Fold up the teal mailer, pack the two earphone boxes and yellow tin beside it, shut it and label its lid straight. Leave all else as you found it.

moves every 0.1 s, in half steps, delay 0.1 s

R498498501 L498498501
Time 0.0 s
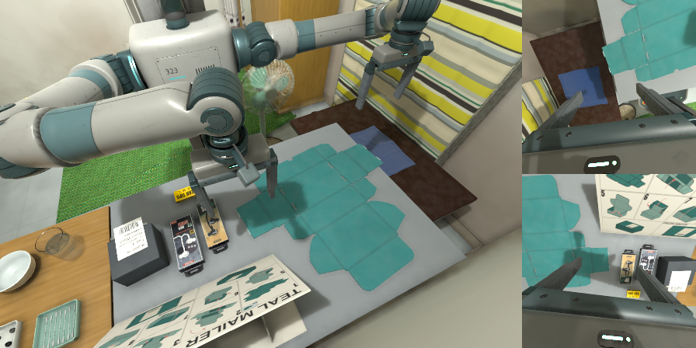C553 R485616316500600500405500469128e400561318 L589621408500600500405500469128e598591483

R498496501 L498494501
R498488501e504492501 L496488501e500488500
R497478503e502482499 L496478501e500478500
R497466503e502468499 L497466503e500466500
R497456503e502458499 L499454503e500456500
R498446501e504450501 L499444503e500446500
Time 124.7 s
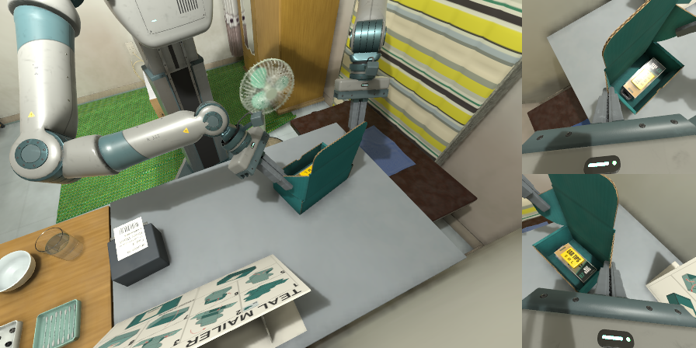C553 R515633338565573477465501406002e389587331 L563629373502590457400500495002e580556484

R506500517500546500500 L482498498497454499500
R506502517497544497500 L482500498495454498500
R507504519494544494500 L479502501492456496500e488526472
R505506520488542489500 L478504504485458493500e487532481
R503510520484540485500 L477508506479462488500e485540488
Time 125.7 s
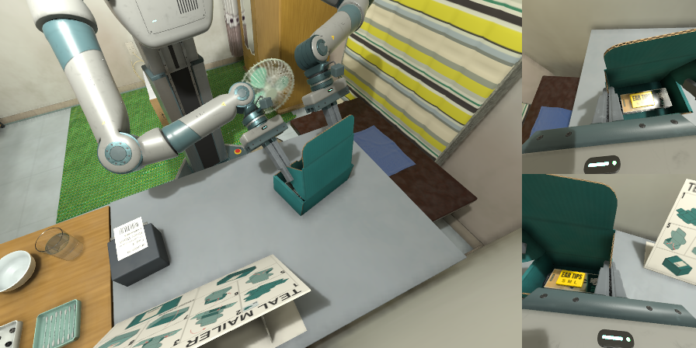C553 R517637346551550430419501441002e407610354 L555633374540574446420500440002e574575482

R489526512463502475500e482534534 L485526516462498475500
R491526510466500476500e486528533 L486524515466500476500
R493522509470500481500e493524528 L488522513472502480500
R496514506481500488500 L491514510481502488500
R497508503
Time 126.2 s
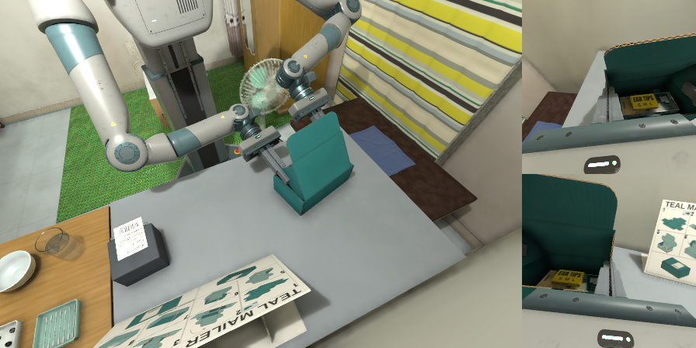C553 R515642348557520421419502442002e403616360 L553638377553549431421499439002e568587490

hold
hold
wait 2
L496500499501500502512
hold
hold
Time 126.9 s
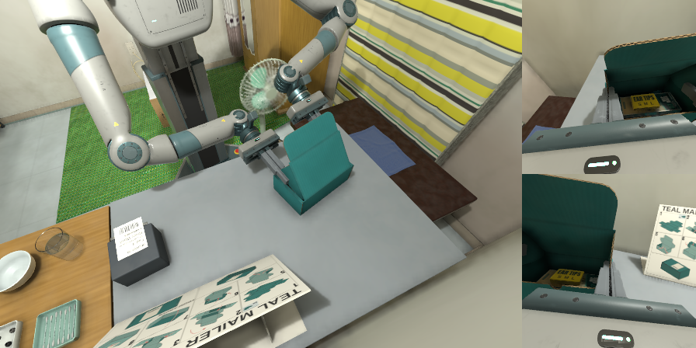C553 R515642349558517420419502442002e403616361 L553638378554546429421499439007e568588490

hold
L495494504
L480478526
L464462553502502499500
L461450569506504500500e513476536
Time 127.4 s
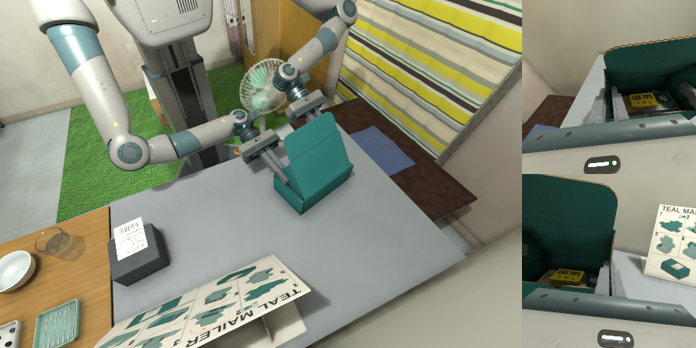C553 R515642349558517420419502442002e403616361 L550636381553547429420499440014e568587492

L472448570511510500500e523456541
L500450559519518500500
L523454551527524499503
L534456541531530497500
L532460531530534496503
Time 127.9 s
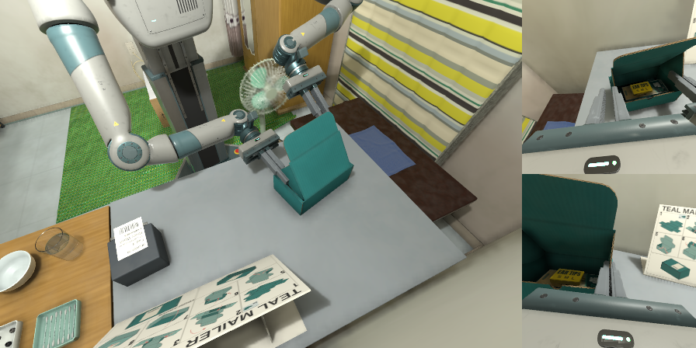C553 R515642349558517420419502442002e403616361 L549627393545556430414506449017e573577501

L524464515525538493500
L518468502521540493504
L513472493516542492500
L509472490516544490504
L509472488516544490500
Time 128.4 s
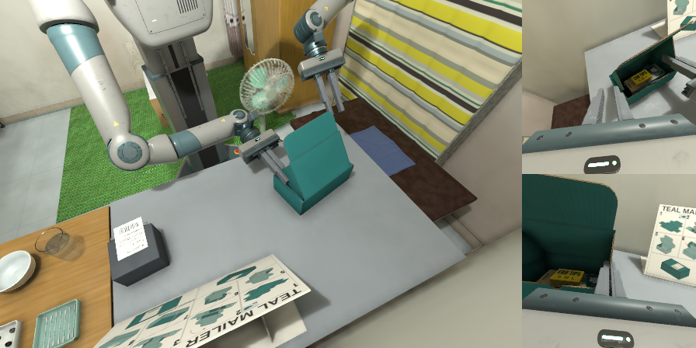C553 R515642349558517420419502442002e403616361 L554619395527566430404518481027e579555513

L509472488516544490504e508442512
L511472488516542490500e510440505
L509472488515544488504e508446499
L509472488515544488500
L509474490516544490505
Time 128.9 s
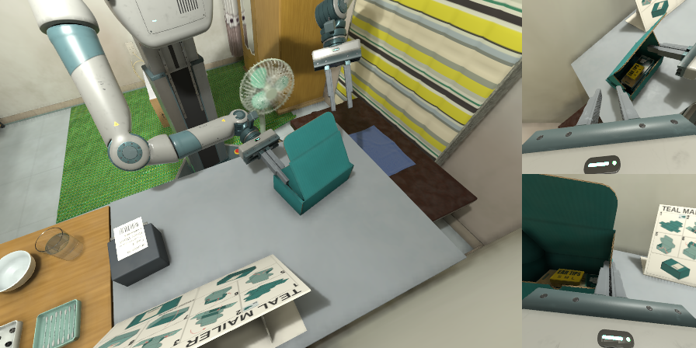C553 R515642349558517420419502442002e403616361 L557614393509573432405526515035e580544515

L509472490516542490500
L509472488517542490504
L507472489517544490500
L509474488517544490504
L509474490516544490500
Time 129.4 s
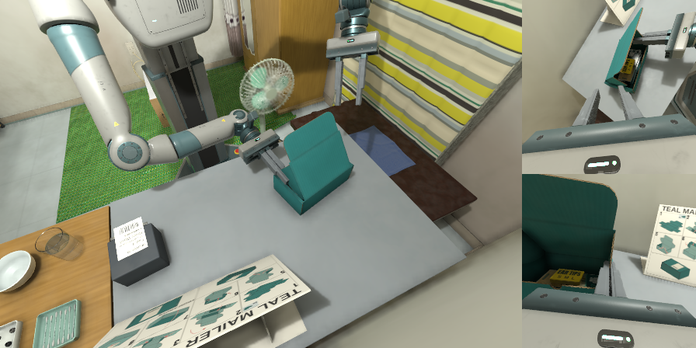C553 R515642349558517420419502442002e403616361 L559609390496580440415529544048e582537512

L506474487515542488500
L491474474517536483500
L473476459522526477500
L448478438526516472500e503458353
L430480423526506465500e492452322
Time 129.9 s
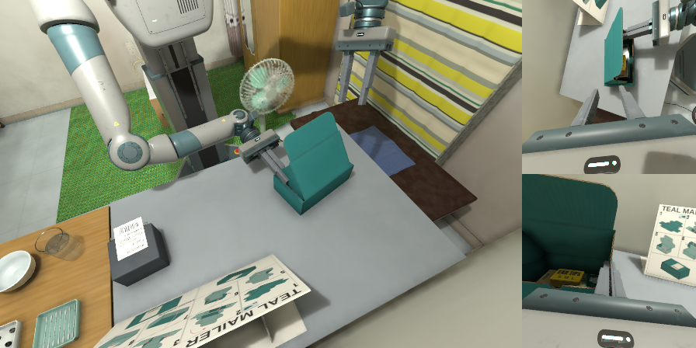C553 R515642349558517420419502442002e403616361 L558604385491588454433529569048e583531501

L417484417525502463500e476450302
L409490418523500464500e461456302
L404496426523498469500
L403508437520498472505
L423536462512500481500
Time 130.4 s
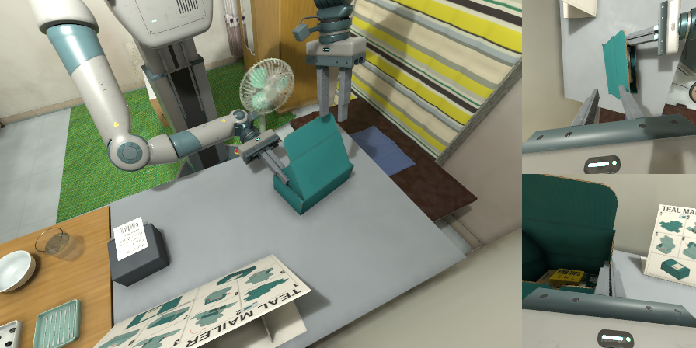C553 R515642349558517420419501442002e403616361 L538602367514595473442531576053e576520453

L448562487505500490506
L474582509
L483586519e495552485
L490586514
L497580503500500500484
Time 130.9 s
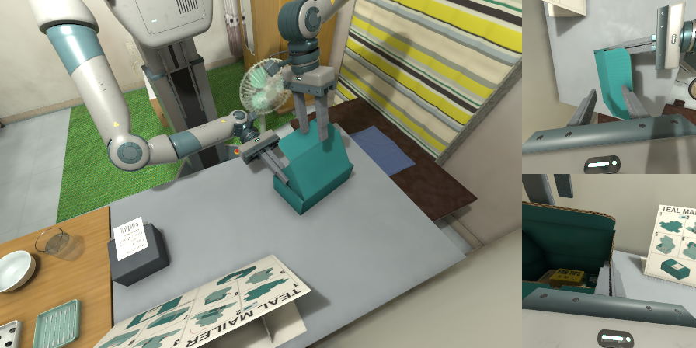C553 R515643349558517420419501442002e403617361 L531617366518595475443531576059e572528444

L506570492497500497500
L513556478492500496473
L520542472487502492500
L520540474488500491500
L517532477489500493500
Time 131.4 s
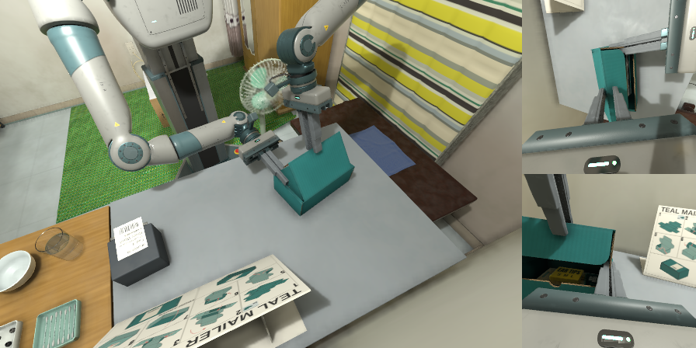C553 R515643348557516420418501442003e404617361 L533626362523592469445539574018e571535442

hold
hold
hold
hold
R497498503504498499512 L501508502
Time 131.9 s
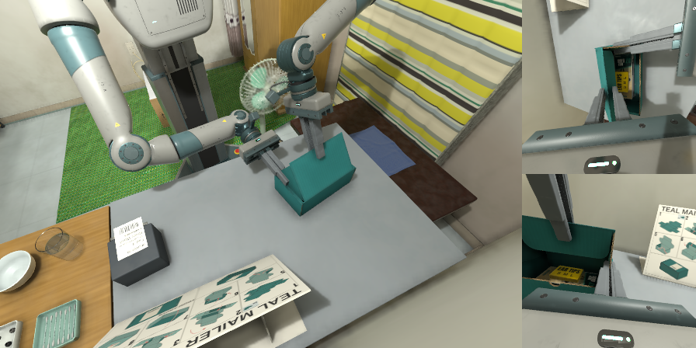C553 R515643348556517419418500443003e404617361 L535628360525591466446542573018e571537442

hold
hold
R500498500
R497498503
R487492522
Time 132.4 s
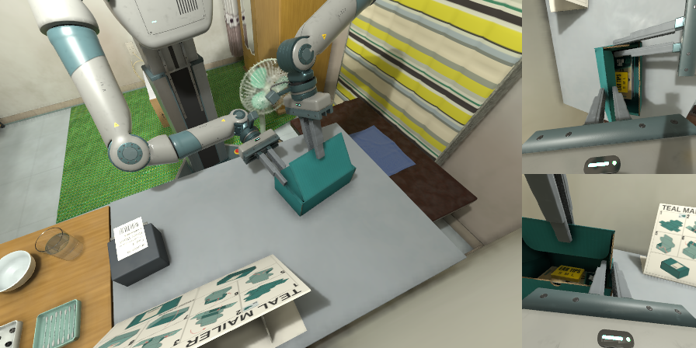C553 R515643349557518420419501442015e403617361 L535629361525591467446541573018e571537442

R471488542e487508511
R459484559e483512517
R449482560497500499508e478512516 L501504502500500500500
R424480544e452510502 L499512504491500493500
R399478519498500501508e424502484 L498518507482502485500
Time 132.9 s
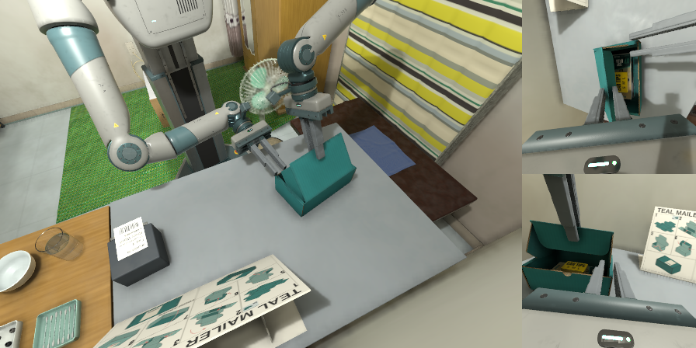C553 R506640359558518420419501442023e399619363 L535629360525590465447543573018e571538442

R381478500e405496472 L494526513474502480500
R379478494498500505500e403490471 L489528517469502479500
R388484491490500514500e418484472 L484530521467500480500
R401492491482500526500e431484478 L485532522467500480500
R411496489475500532500e430492493 L485532522469500479500
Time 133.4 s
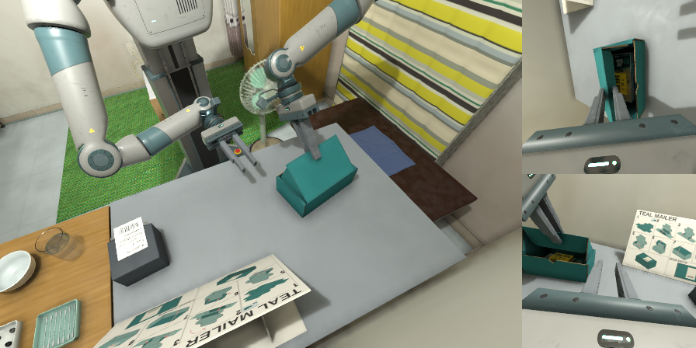C553 R482636358557519420420493441031e379617357 L533635363538576447456565561018e571550444

R414498490473500537500e427498503 L485530522472500482516
R416498490473498537500e418502514 L484524521492500494500
R416498492473498537500e420496509 L486518520514500510513
R416498490475498537500e422492509 L486516520531502521500
R416498490475498537500e421490511 L487520522539500526510
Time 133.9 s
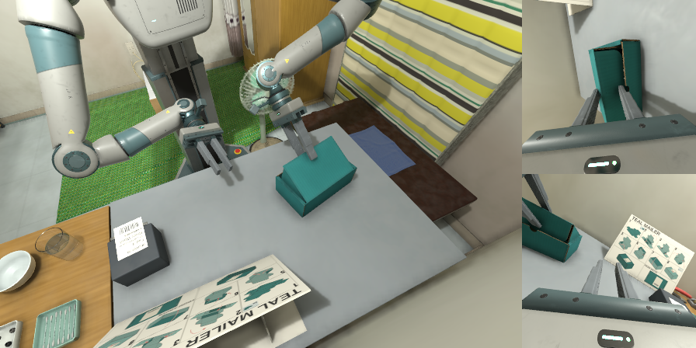C553 R464636355553518417427460445031e363616358 L530640367540574445457568560046e569556445

R418500489475498537500e424486508 L485524524540500528500
R418498491473498537500e431482503 L485526524540500528503
R418498491473498537500e427480509 L487526522540500528500
R416500492475498537500e426480512 L490528519539500526500
R416500492475498537500e428474507 L492526513539500526500
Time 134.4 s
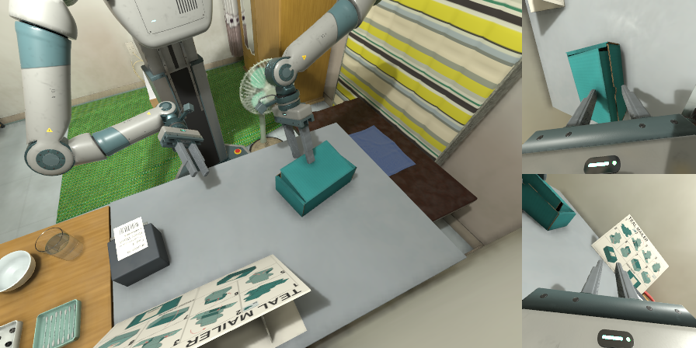C553 R446636353550516415443432454031e346612360 L527645371522592469446538575060e571548443

R416498492475498537500e437468497 L493524509537500527500
R418498491473498537500e444464492 L495518504529500522500
R418498491475498537500e444460492 L496516501520500514500
R418498491475498537500e447460493
R418498491475500537500e447460495 L499504503
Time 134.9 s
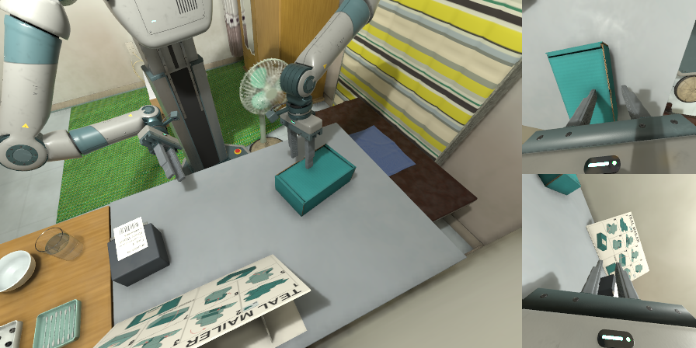C553 R430636351548513413463413466031e335606359 L527649372509599487443515580060e569546440

R418500489475500537500e443460501 L501484502
R418498489475498537500e434460513 L507462502501500502483
R416498492475498537500e433458515 L527444499501500508500
R418498491475498537500 L550438497501500515477
R420506478477498531500 L573444497503500520500
